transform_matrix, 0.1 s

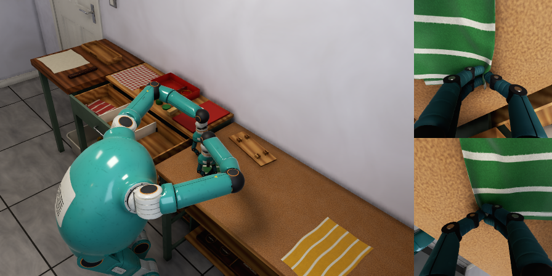R 440 62 824, 2 3 -100, 96 -28 1, 0, tips 0 -5 145, 12 6 147, -12 8 145. L 476 228 820, 0 -4 -100, -97 25 -1, 0, tips 0 10 146, 12 -5 148, -12 -6 147. Base. Camera -109 -1146 2082, 32 72 -61, 93 -37 5
right matrix: 0.276 0.961 0.021 0.440 0.960 -0.277 0.030 0.062 0.035 0.012 -0.999 0.824; gripper: 0.000; thumb: 0.000 -0.005 0.145; index: 0.012 0.006 0.147; middle: -0.012 0.008 0.145
left matrix: -0.250 -0.968 -0.001 0.476 -0.967 0.250 -0.038 0.228 0.037 -0.009 -0.999 0.820; gripper: 0.000; thumb: 0.000 0.010 0.146; index: 0.012 -0.005 0.148; middle: -0.012 -0.006 0.147
base: 0.000 0.000 0.000

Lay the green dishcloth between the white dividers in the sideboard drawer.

right thumb: 0.000 0.008 0.139; index: 0.012 -0.007 0.142; middle: -0.012 0.004 0.144
left matrix: -0.250 -0.968 -0.002 0.474 -0.967 0.250 -0.038 0.229 0.038 -0.008 -0.999 0.820; thumb: 0.000 -0.008 0.139; index: 0.012 0.009 0.141; middle: -0.012 0.005 0.142
